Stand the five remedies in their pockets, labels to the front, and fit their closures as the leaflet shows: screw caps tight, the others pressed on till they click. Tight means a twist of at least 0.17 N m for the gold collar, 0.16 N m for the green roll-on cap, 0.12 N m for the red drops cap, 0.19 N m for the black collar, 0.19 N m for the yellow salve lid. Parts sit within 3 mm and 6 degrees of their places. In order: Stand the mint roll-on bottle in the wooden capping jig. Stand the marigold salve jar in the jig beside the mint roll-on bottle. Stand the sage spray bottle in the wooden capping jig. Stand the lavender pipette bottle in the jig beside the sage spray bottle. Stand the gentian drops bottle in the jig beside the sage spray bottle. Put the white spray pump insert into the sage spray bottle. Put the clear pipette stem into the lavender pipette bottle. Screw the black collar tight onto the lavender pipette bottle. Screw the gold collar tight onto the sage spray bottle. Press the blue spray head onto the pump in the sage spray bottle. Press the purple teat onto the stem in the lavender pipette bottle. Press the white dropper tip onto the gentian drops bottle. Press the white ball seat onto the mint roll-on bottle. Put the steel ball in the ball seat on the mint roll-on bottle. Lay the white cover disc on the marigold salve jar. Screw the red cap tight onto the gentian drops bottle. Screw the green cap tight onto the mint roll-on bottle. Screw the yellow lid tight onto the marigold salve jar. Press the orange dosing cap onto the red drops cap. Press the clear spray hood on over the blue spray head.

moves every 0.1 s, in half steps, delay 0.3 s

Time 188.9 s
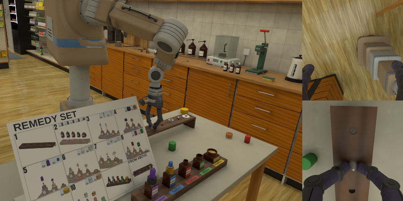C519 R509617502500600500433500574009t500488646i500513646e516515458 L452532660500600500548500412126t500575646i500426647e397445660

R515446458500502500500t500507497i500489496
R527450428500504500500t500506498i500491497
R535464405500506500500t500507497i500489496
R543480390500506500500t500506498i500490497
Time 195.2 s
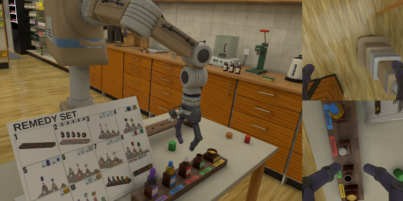C519 R536603444501600499442501582039t500471646i500527646e495503430 L452532660500600500548500412126t500575646i500426647e397445660

R486496628500492500500e560510559
R486498628500492500500
R488498628502490500500
R489498626502490500500
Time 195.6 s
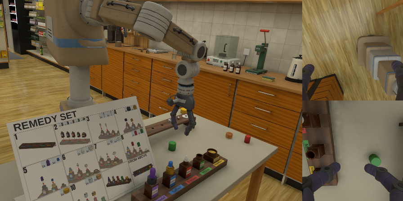C519 R535602472500600499437501578040t500471646i500528646e505506440 L452532660500600500548500412126t500575646i500426647e397445660

R489500626502490500500
R489510614500492500500
R490520602500492500500e533518599
R491530576502492500500
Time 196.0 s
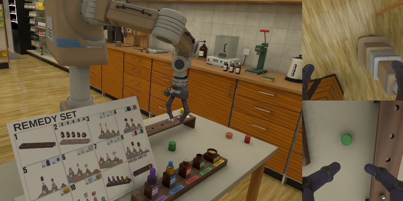C519 R533603500501600500432501573040t500471646i500528646e517510458 L452532660500600500548500412126t500575646i500426647e397445660

R493536554502492500500
R495534525
R498524508
R498512502
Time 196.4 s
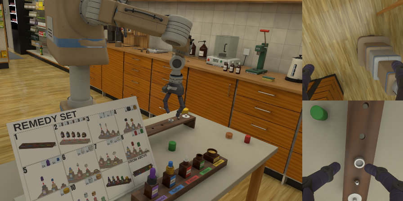C519 R531610521500600499427500568040t500471646i500528646e522514475 L452532661500600500548500412126t500575646i500426647e397445660

hold
R498498498
hold
Rt500504500i500496501
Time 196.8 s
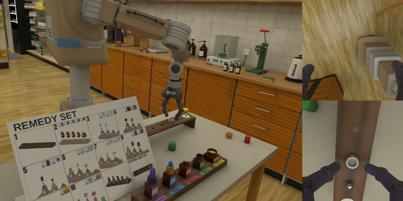C519 R531613522500600500426500568040t500471646i500528646e522517477 L452532660500600500548500412126t500575646i500426647e397445660

R498508498t500504499i500495499
R496518497t500505500i500496500
R496516497t500505500i500495500
R498508500
R498502500t500505500i500496500
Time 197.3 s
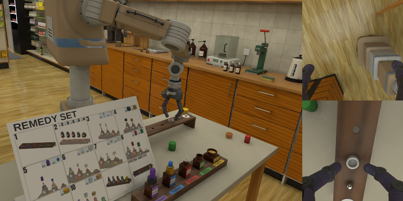C519 R531615522500600500426500568033t500475646i500524646e522518477 L452532661500600500548500412126t500575646i500426647e397445660

Rt500505500i500495500
Rt500505500i500495500
Rt500501500i500499500
Rt500505498i500492497
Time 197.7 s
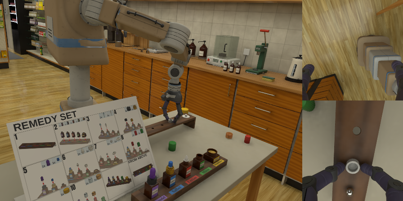C519 R531617522500600500426500568022t500481646i500520647e522519478 L452532661500600500548500412126t500575646i500426647e397445660

R498494500t500510496i500485494
R498482498t500513495i500481492
R499466494t500512495
R505456475t500513495i500482493
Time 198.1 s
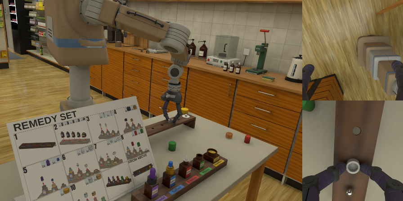C519 R531617522500600500426500568019t500482646i500518646e522518478 L452532661500600500548500412126t500575646i500426647e397445660

R512452449500502500500
R521462416500504500500
R526476391500506500500
R530488380500506500500
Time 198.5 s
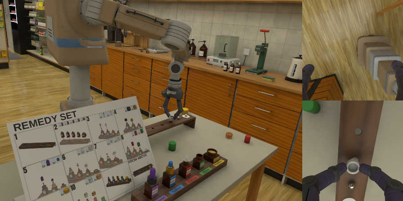C519 R532610518500600500427500568018t500483646i500518646e521513471 L452532661500600500548500412126t500575646i500426647e397445660

R530494380500506500500
R530496380498506500500
R530496380498506500500
R530498380500506500500e470484457
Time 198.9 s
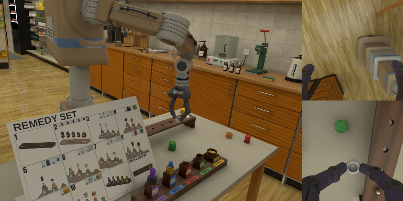C519 R539606492500600501430500571018t500483646i500518646e514509452 L452532660500600500548500412126t500575646i500426647e397445660

R528498381500506500500
R528496389498506500500
R524498403498506500500
R518504420498506498500
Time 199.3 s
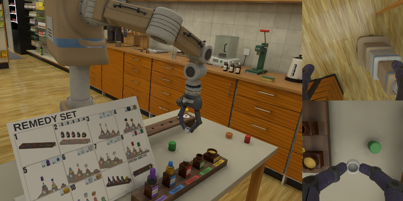C519 R546606466500600501433499574018t500483646i500518646e507506442 L452532660500600500548500412126t500575646i500426647e397445661

R512512439498506498500
R507516465
R503516484
R499508496
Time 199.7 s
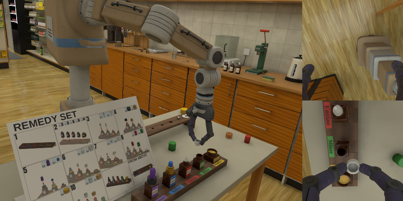C519 R551607449500600500436500577018t500483646i500518646e506507440 L452532660500600500547500412126t500575646i500426647e397445661

hold
hold
hold
R497502504t500519491i500472487
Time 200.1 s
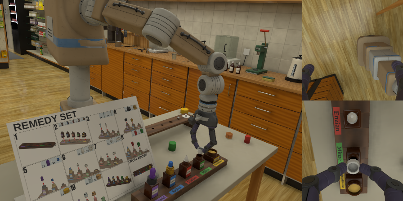C519 R552610445500600500437500577018t500483646i500518646e507509441 L452532660500600500548500412126t500575646i500426647e397445661

R497508505t500525488i500465481
R497510504t500525487i500464480
R498512502
R498510502
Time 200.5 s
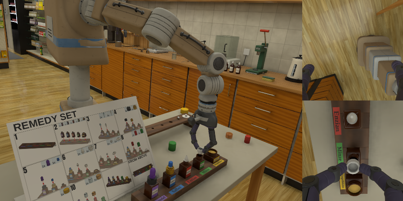C519 R552611446500600500437500577017t500484645i500517646e507509442 L452532660500600500548500412126t500575646i500426647e397445661

R498508502
R496510499
R496514499
R496516501
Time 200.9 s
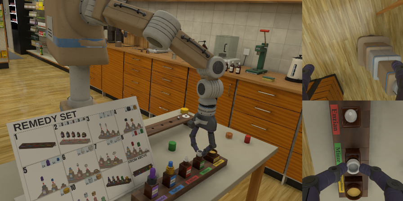C519 R552614446500600500437500577017t500484645i500517646e508511443 L452532660500600500548500412126t500575646i500426647e397445661

R496520501
R498520502
R498520502
hold
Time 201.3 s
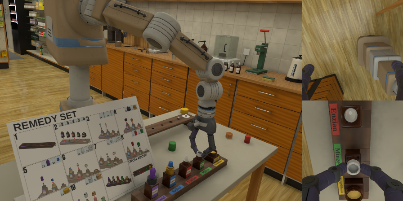C519 R552616446501600500437501578016t500484645i500517645e508512444 L452532661500600500548500412126t500575646i500426647e397445661

hold
R496506499
R496496499
R498490500
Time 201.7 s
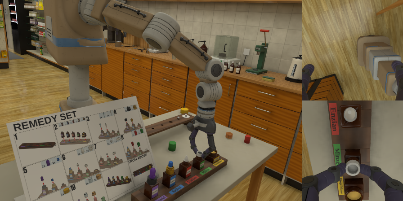C519 R552616446501600500437501578016t500484644i500516644e508513445 L452533661500600500548500412126t500575646i500426647e398445660

R498486500
R496486501
R496486501
R496490501
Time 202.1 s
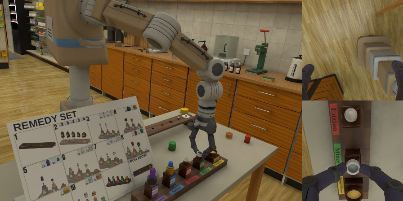C519 R552615446500600500437500577016t500484645i500517645e508511443 L452532660500600500548500412126t500575646i500426647e397445660

hold
hold
R498502502
R498506502
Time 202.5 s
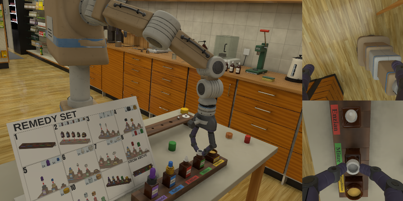C519 R552613446500600500437500577017t500484645i500517645e507511443 L452532660500600500548500412126t500575646i500426647e397445661

R498506502
R496502499t500519492i500472487
Rt500507498i500490497
R496496501t500499500i500501500
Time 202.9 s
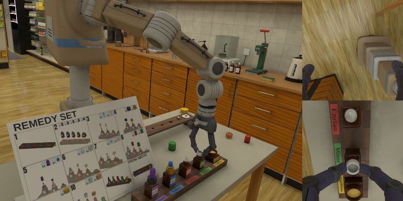C519 R552615446500600500437500577017t500484645i500517645e508512444 L452532660500600500548500412126t500575646i500426647e397445661

R498494502t500497500i500503500
R498492502t500500499i500500499
R498480502t500499500i500501500
R497466505t500498500i500502500
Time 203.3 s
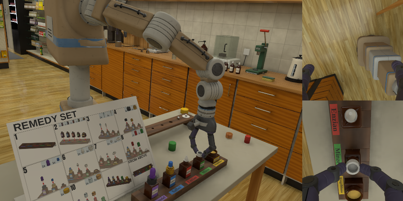C519 R552615446500600500437500577020t500482645i500518646e508511443 L452532660500600500548500412126t500575646i500426647e397445660

R493462525t500497500
R490466549500498502500t500496501i500503501
R487478577500496502500i500503501
R486488601500494500500t500498501i500503501e523494525
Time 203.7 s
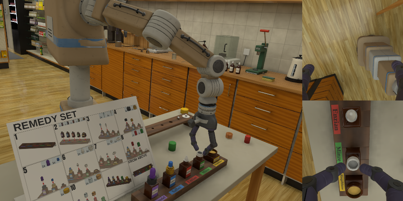C519 R552611447500600500437500578024t500479645i500520645e507509441 L452532660500600500548500412126t500575646i500426647e397445661

R483494613500494500500t500498500
R482496619500494500500
R479498622502494500500
R480498618502494500500
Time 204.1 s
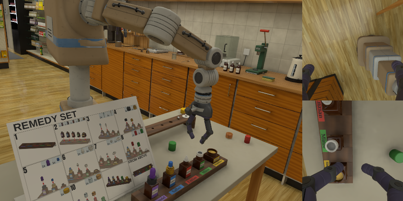C519 R550607465500600499434501575030t500476646i500523646e510507445 L452532660500600500548500412126t500575646i500426647e397445660

R482496621502494500500
R482496619500494500500
R482496621500494500500
R483498617500492500500
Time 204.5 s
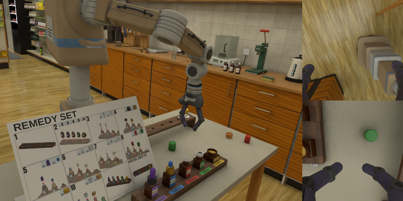C519 R546607491501600500431501572032t500475646i500524646e517510457 L452532660500600500548500412126t500575646i500426647e397445660

R485500605502492500500e521508590
R485504593502494500500e514506584
R487512573500496500500
R490520551500496500500
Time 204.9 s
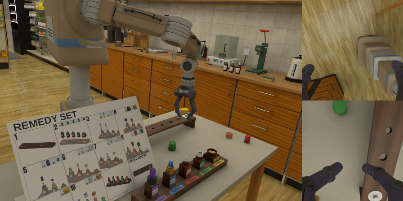C519 R543607516500600499427501568032t500475646i500524646e523513476 L452532661500600500548500412126t500575646i500426647e397445660

R492522529
R496520511
hold
R498502498
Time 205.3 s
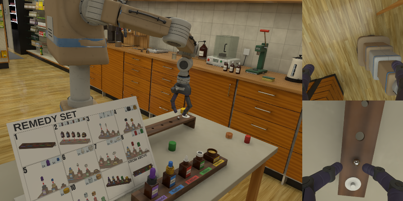C519 R541612531500600499425500566032t500475646i500524646e523516488 L452532661500600500548500412126t500575646i500426647e397445660

R498498498
hold
hold
hold
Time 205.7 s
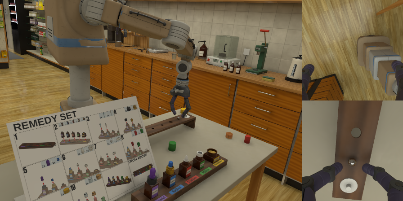C519 R541613532500600500425500566032t500475646i500524646e523517489 L452532661500600500548500412126t500575646i500426647e397445660

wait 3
R497508495t500505500i500496500
R497518495i500495500
R498516498t500505500
R498510500t500505500i500495500
Rt500505500i500495500
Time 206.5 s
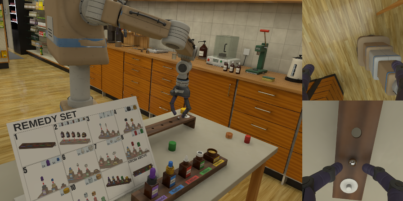C519 R541615531500600500425500566028t500477646i500522646e523518489 L452532661500600500548500412126t500575646i500426647e397445660

Rt500505500i500495500
Rt500505500i500495500
Rt500505500i500495500
Rt500501499i500498499
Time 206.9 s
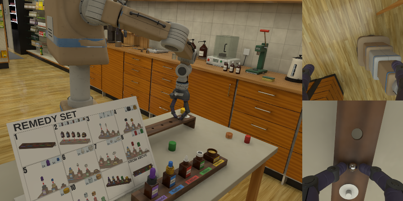C519 R541617532500600500425500566016t500484646i500516646e522519490 L452532661500600500548500412126t500575646i500426647e397445660

R498494498t500504498i500493497
R499484496t500507497i500488495
R498470491t500509497i500487495
R499458473
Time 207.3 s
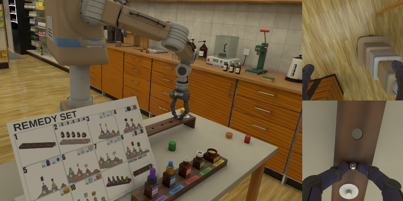C519 R541617532500600500425500566013t500485646i500515647e522519490 L452532661500600500548500412126t500575646i500426647e397445660

R504450450500502500500
R508456422500506500500
R510466398500506500500
R513482386500506500500
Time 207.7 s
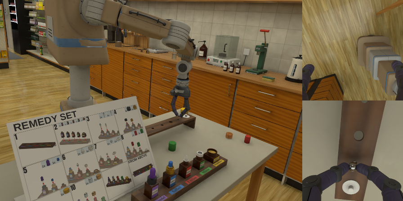C519 R541610528500600500425500566011t500486646i500514646e523514482 L452532661500600500548500412126t500575646i500426647e397445661

R513492384500506500500
R512496380500506502500
R512498380500506502500
R512498382500506500500
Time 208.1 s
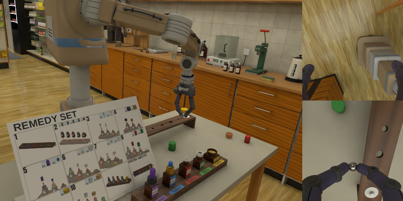C519 R544605506501600500428501570011t500486646i500514646e519510462 L452532660500600500548500412126t500575646i500426647e397445661

R511496384498506500500
R512496382498506500500
R512496388500506500500
R510498400500506500500
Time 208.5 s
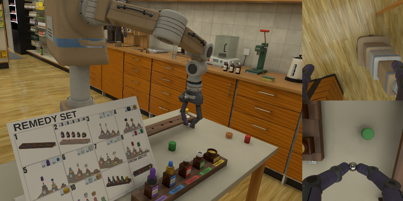C519 R547605480500600500431500573011t500486646i500514646e511508447 L452532660500600500548500412126t500575646i500426647e397445661

R508500410498506498500
R507506426498506498500
R503510444
R500514467498502500500
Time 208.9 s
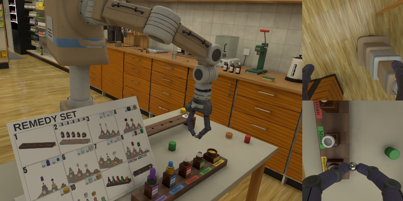C519 R550605456499600501435499576011t500486646i500514646e506507441 L452532660500600500548500412126t500575646i500426647e397445661

R499516485e508502512
R498508498
hold
hold
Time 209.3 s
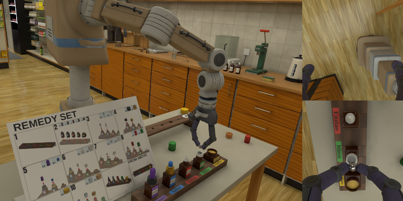C519 R552609445500600500437500577011t500486646i500514646e506508441 L452532660500600500548500412126t500575646i500426647e397445661

hold
hold
hold
R497496504
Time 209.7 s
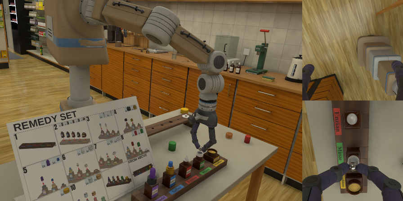C519 R552609445500600500437500578011t500486646i500514646e507508441 L452532660500600500548500412126t500575646i500426647e397445661

hold
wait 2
R495506503
R495514503
R498512502
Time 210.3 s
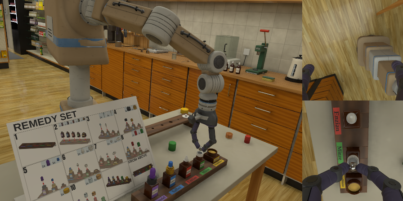C519 R552609445500600500437500578011t500486646i500514646e507508441 L452532660500600500548500412126t500575646i500426647e397445661

R498506500t500507497i500491497
R496502501t500502499i500497499
R496498501t500499500i500501500
Rt500497500i500503500
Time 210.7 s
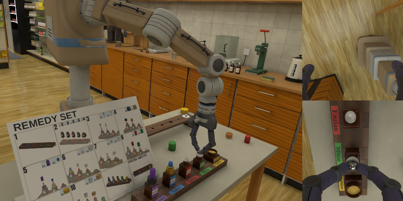C519 R552612446500600500437500578011t500486646i500514646e507509443 L452532660500600500548500412126t500575646i500426647e397445661

Rt500495500i500505500
Rt500493500i500506500
Rt500495500
Ri500502500
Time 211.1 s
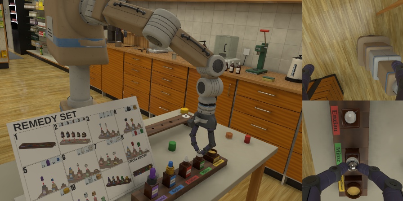C519 R552612446500600500437500578017t500483646i500517646e507509442 L452532660500600500548500412126t500575646i500426647e397445661

hold
hold
R496482501
R496468501
R498458502
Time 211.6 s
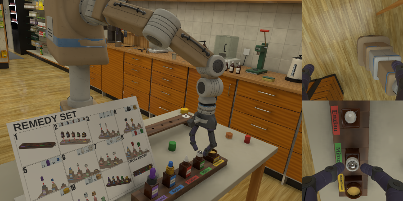C519 R552612446500600500437500578026t500478646i500521646e507509442 L452532660500600500548500412126t500575646i500426647e397445661

R498452502
R496460499
R496472501
R498484502
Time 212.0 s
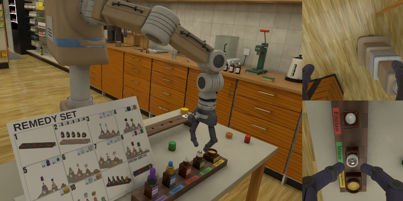C519 R552606446500600500437500578026t500478646i500521646e505506440 L452532660500600500548500412126t500575646i500426647e397445661

hold
hold
hold
Ri500501500
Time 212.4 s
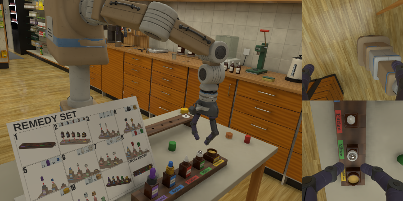C519 R552601446500600500437500577026t500478646i500521646e505505439 L452532660500600500548500412126t500575646i500426647e397445661

Rt500493503i500508503
Rt500478505i500525505
Rt500462503i500541502
Rt500459498i500543497
Ri500530495
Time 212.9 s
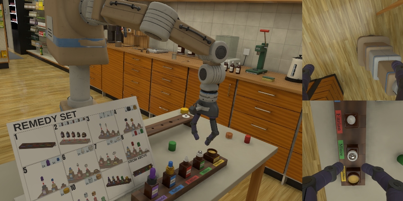C519 R552601446500600500437500578044t500469649i500530650e505505439 L452532660500600500548500412126t500575646i500426647e397445661

Rt500483496
Rt500492497i500506498
hold
B501500501
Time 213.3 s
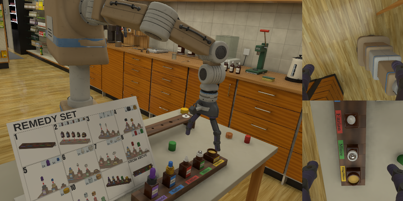C519 R552601446500600500437500578126t500428647i500572647e505505439 L452532660500600500548500412126t500575646i500426647e397445661

Rt500501500 B505500507
B514502518
B523504530
R501496506500500500500 B530505541
